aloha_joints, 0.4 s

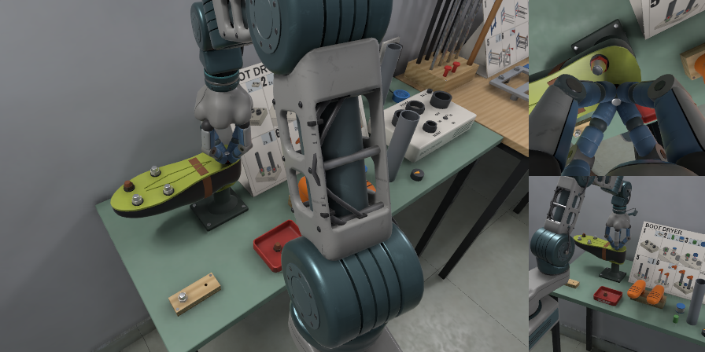R joints 14 -2 21 99 0 59 150, 605 -120 190, 0 0 -100, -95 -31 0, 8, tips 0 -14 157, 13 0 157, 0 13 158, -14 0 158. Torso joints 583. Base. Camera 123 151 677, 56 -43 -71, -59 -81 2
[0.244, -0.038, 0.368, 1.736, 0.000, 1.038, 2.625, 0.05, 0.000, -0.014, 0.157, 0.013, 0.000, 0.157, 0.000, 0.013, 0.158, -0.014, 0.000, 0.158, 0.583, 0.000, 0.000, 0.000]

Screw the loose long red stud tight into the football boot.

[0.264, -0.066, 0.370, 1.736, 0.000, 1.035, 2.474, 0.11, 0.000, -0.019, 0.158, 0.018, 0.000, 0.157, 0.000, 0.018, 0.158, -0.019, 0.000, 0.158, 0.583, 0.000, 0.000, 0.000]
